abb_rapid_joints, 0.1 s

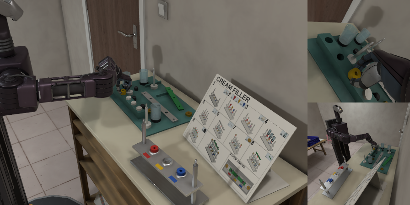R joints 84 -3 -98 82 -127 61 -119, 499 202 63, 0 0 -100, 82 57 0, 25, tips 12 19 104, 20 56 105, 5 57 105, -8 34 56, -18 32 50. Torso joints 654. Base. Camera 317 -1225 862, 20 83 -52, 97 -23 -1
MoveAbsJ [84.2,-3.0,-97.6,81.5,-127.2,60.8,-118.6], vmax, fine, tool0;
g_MoveTo 24.9;
Set_thumb [12.4,19.3,104.5];
Set_index [19.7,56.2,105.4];
Set_middle [5.5,57.3,105.5];
Set_ring [-7.9,34.2,55.5];
Set_little [-18.3,32.4,49.9];
Set_torso [654.5];
Set_base [0.0,0.0,0.0];

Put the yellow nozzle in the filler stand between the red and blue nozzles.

g_MoveTo 7.0;
Set_thumb [13.4,30.5,102.0];
Set_index [19.7,53.8,104.4];
Set_middle [4.6,51.2,103.5];
Set_ring [-7.9,34.2,52.5];
Set_little [-17.2,33.4,47.9];
Set_base [-0.1,0.1,0.0];
